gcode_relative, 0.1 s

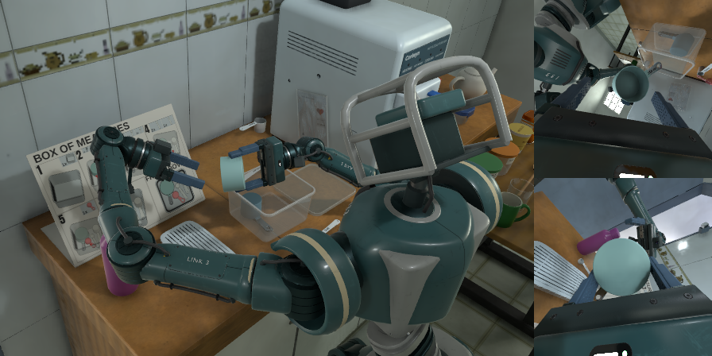R 453 96 246, 16 98 -8, 20 5 98, 83. L 473 198 267, -46 -79 -41, 89 -39 -24, 108. Base. Camera -354 658 956, 62 -51 -59, -59 -80 6

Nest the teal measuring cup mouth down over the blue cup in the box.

T1 G91 G1 X2.3 Y-5.9 Z0.6 A-0.8 B3.0 C-2.7 S75.1
